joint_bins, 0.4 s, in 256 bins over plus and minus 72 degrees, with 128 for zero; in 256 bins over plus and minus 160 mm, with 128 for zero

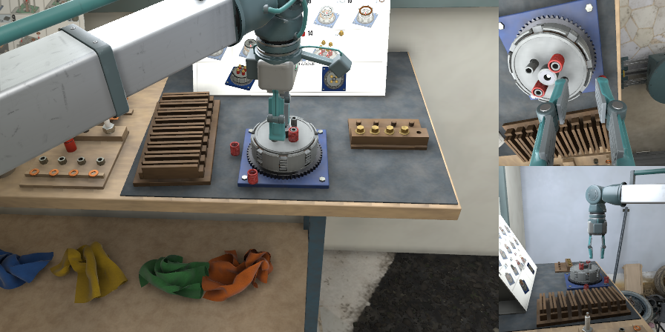R joints 42 91 146 148 0 -91 56, 616 -500 114, 1 0 -100, -99 14 -1, 31. Torso joints 640. Base. Camera -12 -528 581, 74 10 -66, 9 -99 -5

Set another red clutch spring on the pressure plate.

128 127 120 120 128 129 100 81 128 128 128 128
